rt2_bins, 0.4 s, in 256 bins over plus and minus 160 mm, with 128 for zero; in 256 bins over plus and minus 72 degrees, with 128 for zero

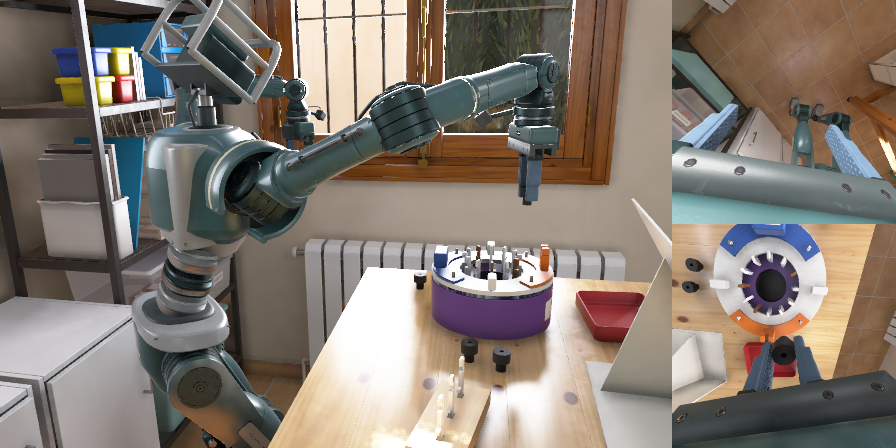R 475 -445 228, -1 -1 -100, 44 90 -1, 25. L 385 325 186, 0 0 -100, 0 -100 0, 110. Base. Camera -310 -1176 465, 46 85 -27, 88 -48 -3

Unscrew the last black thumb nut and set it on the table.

0 65 81 91 127 126 53 214 128 128 128 128 128 128 0 128 128 128
